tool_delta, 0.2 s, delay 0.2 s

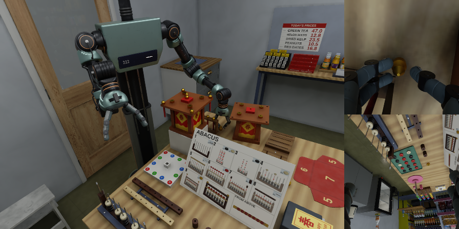R -205 398 576, 28 83 -49, 87 0 50, 126, tips 0 -75 146, 12 74 147, -12 74 147. L 277 761 1070, 0 100 0, 87 0 -50, 23, tips 0 20 146, 12 -20 146, -12 -20 146. Base. Camera 795, -4 52 86, 100 8 0

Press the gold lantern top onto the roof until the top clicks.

Ri500500500m500500500 L500500509500500500485t500492500i500508500m500508501 B500500500
